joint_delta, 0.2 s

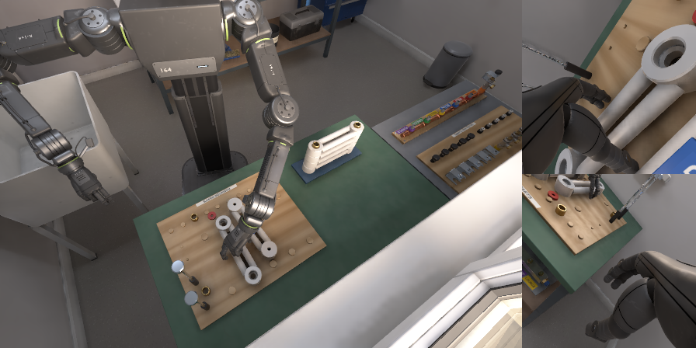R joints 66 87 -97 119 66 -26 9, 410 -327 910, 0 0 -100, 85 52 0, 54, tips 12 6 104, 20 73 106, 5 72 105, -9 34 56, -18 33 50. L joints 58 16 -76 46 89 -38 -59, 637 70 810, 20 7 -98, -35 94 0, 81, tips 14 8 104, 20 -86 105, 5 -86 106, -8 -34 56, -18 -33 49. Torso joints 787. Base. Camera 887 79 1642, -53 13 -84, 20 98 2

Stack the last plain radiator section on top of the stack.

Rt500501500i500500500m500500500r500500500l500500500 L500503496507493504508489t499494500i500506500m500504499r500500500l501501501 B500500500
